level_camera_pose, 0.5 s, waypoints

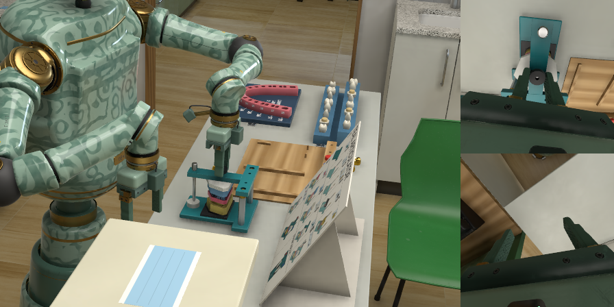R -146 824 1382, 1 100 -1, 51 0 86, 90. L 17 843 1652, 0 100 0, 34 0 94, 27. Base. Camera 974, 2 44 90, 100 -4 0
R464706595501600499551500586090 L504711663500600500534500594027 B500500500

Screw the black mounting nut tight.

L504713663500600500600500509001
